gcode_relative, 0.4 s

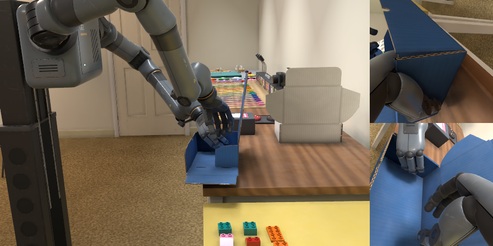R 531 -37 907, 16 -11 -98, 43 90 -3, 30, tips 17 22 123, 25 68 125, 6 69 125, -15 73 121. L 543 145 806, 70 -1 -72, 3 100 2, 6, tips 15 -35 124, 24 -58 125, 6 -57 125, -14 -58 121. Base. Camera 511 -1221 1247, -7 97 -25, 100 6 -4

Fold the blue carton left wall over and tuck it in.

T1 G91 G1 X9.8 Y88.6 Z6.7 A-2.8 B3.9 C14.2 S39.0
T1 M100 (thumb) -0.2 -1.8 0.0
T1 M100 (index) 1.0 4.7 0.0
T1 M100 (middle) 0.0 5.5 0.0
T1 M100 (ring) 0.4 1.4 0.5
T2 G91 G1 X-0.5 Y1.0 Z-0.2 A0.0 B0.0 C0.0 S0.0
